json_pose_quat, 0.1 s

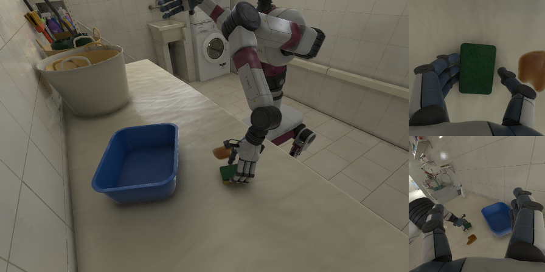R 535 -22 520, 67 74 -7, 73 -67 -16, 126, tips 0 -75 145, 23 74 147, 0 74 147, -23 74 147. L 603 388 32, 37 -15 -92, -37 -93 0, 73, tips 0 50 145, 23 -40 146, 0 -40 146, -23 -40 146. Camera 915 769 591, -37 -69 -62, -85 52 -8
{"right": {"position": [0.535, -0.022, 0.520], "rotation": [0.326, -0.689, -0.242, -0.600], "gripper": 0.126, "thumb": [0.000, -0.075, 0.145], "index": [0.023, 0.074, 0.147], "middle": [0.000, 0.074, 0.147], "ring": [-0.023, 0.074, 0.147]}, "left": {"position": [0.603, 0.388, 0.032], "rotation": [0.040, 0.961, -0.185, 0.202], "gripper": 0.073, "thumb": [0.000, 0.050, 0.145], "index": [0.023, -0.040, 0.146], "middle": [0.000, -0.040, 0.146], "ring": [-0.023, -0.040, 0.146]}}

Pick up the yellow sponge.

{"right": {"position": [0.536, -0.022, 0.520]}, "left": {"position": [0.604, 0.388, 0.030], "rotation": [0.040, 0.961, -0.185, 0.203], "gripper": 0.054, "thumb": [0.000, 0.041, 0.145], "index": [0.023, -0.028, 0.146], "middle": [0.000, -0.028, 0.146], "ring": [-0.023, -0.028, 0.146]}}
